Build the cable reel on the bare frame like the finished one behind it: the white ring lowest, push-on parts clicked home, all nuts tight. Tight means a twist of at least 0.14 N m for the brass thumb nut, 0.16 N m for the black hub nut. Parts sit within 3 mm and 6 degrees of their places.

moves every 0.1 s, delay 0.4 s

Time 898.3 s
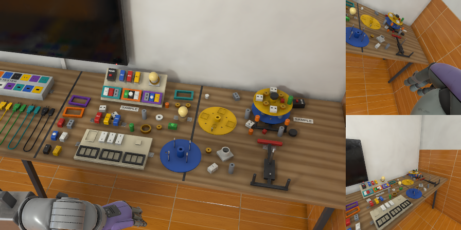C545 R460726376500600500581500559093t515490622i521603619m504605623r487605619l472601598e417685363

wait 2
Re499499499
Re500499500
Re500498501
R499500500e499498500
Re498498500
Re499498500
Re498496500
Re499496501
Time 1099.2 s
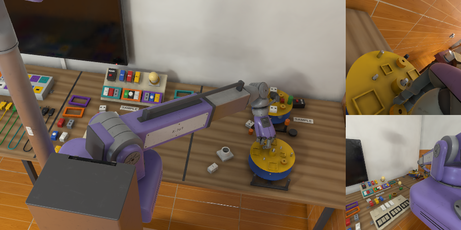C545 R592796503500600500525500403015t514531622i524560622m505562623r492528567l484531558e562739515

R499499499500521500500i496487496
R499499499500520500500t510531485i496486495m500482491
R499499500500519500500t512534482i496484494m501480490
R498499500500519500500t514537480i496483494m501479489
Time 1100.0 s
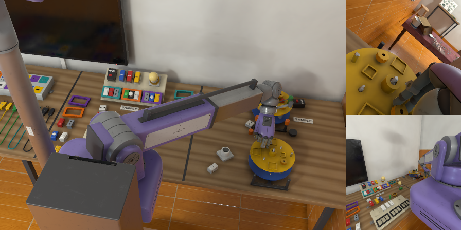C545 R592796503500600500479500402012t508532621i524558622m503561623r493529564l483531557e575740517

hold
Rt518536480m498477488
Ri498478492m497480489
hold
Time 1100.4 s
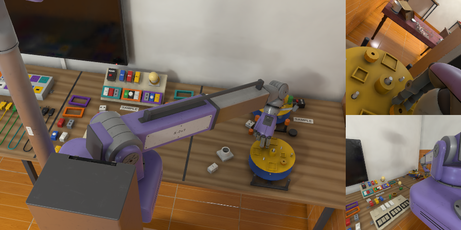C545 R592796503500600499457499410011t508533621i527558622m507561623r493529564l483531557e581740517

hold
R503499498500506499500t512537478i490476490m498490494
R504499498500511499500i488475490m498493496
R504499497500515500500t512537478m499495497
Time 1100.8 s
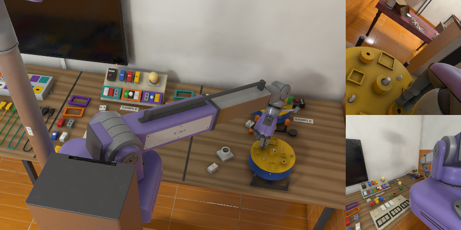C545 R592796503500600500451500413013t510532621i521561622m506559623r493529564l483531557e582740516

R502499497499515500500
R502500497499511500500
hold
hold
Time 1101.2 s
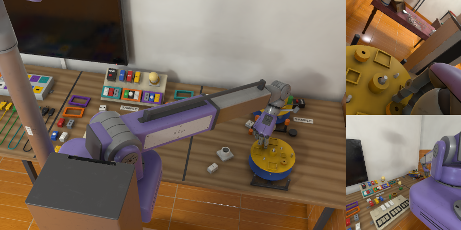C545 R591796504500600500445500416008t513533621i527561623m505551618r493529564l483531557e583740516

Rt517537478m500494497
hold
R502499497t510520492i496486496m500497499r500500499
Rt499500500i500499500m500499500r500499500l500500499
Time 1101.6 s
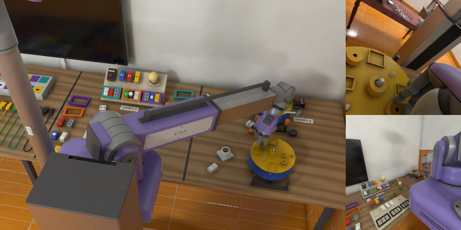C545 R591796504500600500434499424009t511534621i525562623m505553619r493529564l483531557e586740515

Rt500499500i500501500m500501500r499500500l499500500
R502499497r500500499l500500501
Rt502500499i500501500m500502500r500501500l500500501
Ri500501500l501500500
Rt502497499i500505500m500506501r500500501l501500501
Rt505494500i499507500m501514503r500499505l500500506
Rt506493501m501519504r499499506l500499507
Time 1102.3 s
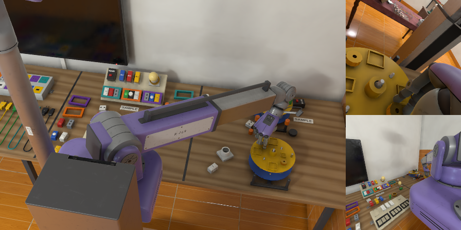C545 R591796504500600500434499425012t509531621i526563623m505554619r492529564l482531556e586740514

Rt507495501i499503500m502518503r499502509l499501507
Rt502499501i499501500m501506501r499502506l500501504
R499497500t500499500i499502500r499502505
R497489502501497500500t499499500i499503500m500498500r500501504l500501506
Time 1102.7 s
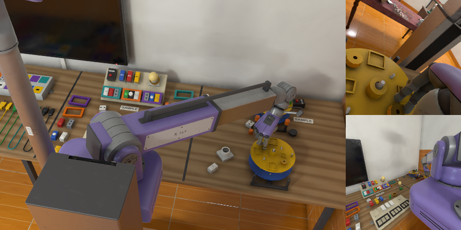C545 R592795503500600500434500425022t511527621i525567623m505560620r493529566l483531558e587740514

R492482506501492500500i500503500r500501503
R481483516500480500500
R470490525500469499500
R464497531500461499500
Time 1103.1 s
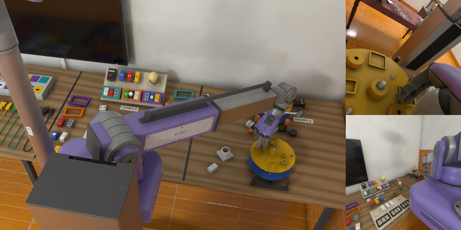C545 R592796503500600500434500425035t516523622i524570623m507575623r492530574l482531565e587740514

R462499532500459500500
R461499533500458500500
R461499533500458500500
R461499532500458500500
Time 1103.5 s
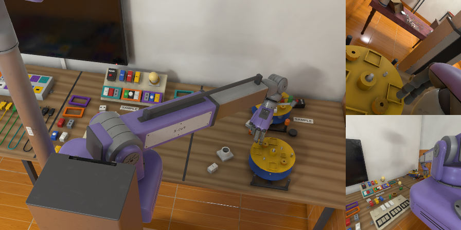C545 R586790509500600500453500412037t515522622i524573623m507574623r491531578l482532570e576735521

R461499532500458500500
R462500532501458500500
R462500532501458500500
R462500532501458500500
